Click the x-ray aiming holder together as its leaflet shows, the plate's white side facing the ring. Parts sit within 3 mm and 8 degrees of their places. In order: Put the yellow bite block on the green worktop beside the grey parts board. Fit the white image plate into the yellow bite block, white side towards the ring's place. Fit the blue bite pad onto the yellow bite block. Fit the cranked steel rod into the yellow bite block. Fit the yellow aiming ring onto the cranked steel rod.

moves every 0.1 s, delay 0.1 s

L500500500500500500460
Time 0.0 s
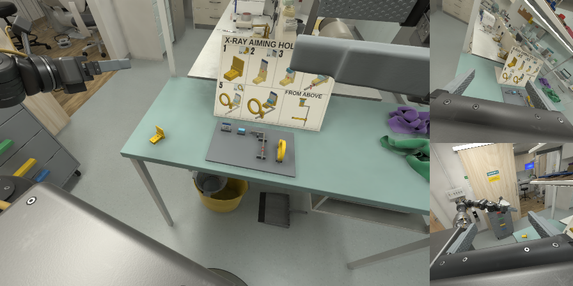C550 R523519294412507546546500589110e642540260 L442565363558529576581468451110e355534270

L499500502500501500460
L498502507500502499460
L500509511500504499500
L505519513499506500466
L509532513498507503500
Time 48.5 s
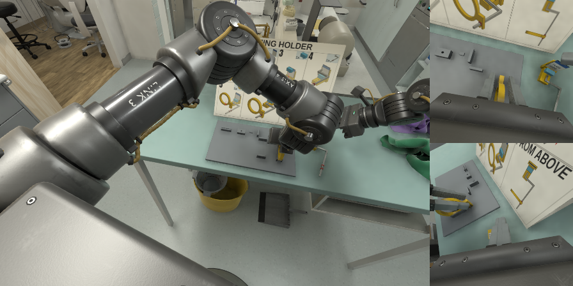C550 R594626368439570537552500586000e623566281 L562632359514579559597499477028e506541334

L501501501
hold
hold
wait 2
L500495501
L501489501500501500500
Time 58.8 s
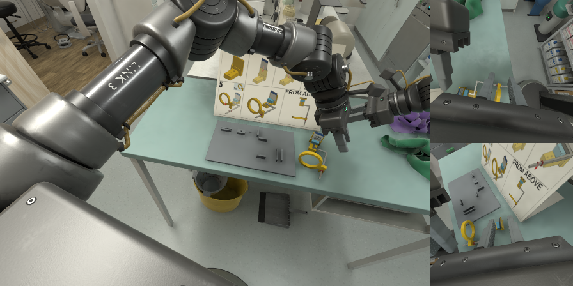C550 R601610363439570537552500586027e630556275 L594608333550581469448500415029e497532338

hold
hold
hold
hold
hold
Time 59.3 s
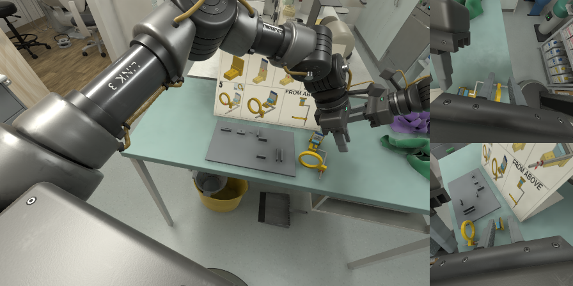C550 R601610363439570537552500586027e630556275 L594608333550581469448500415029e497532338

done
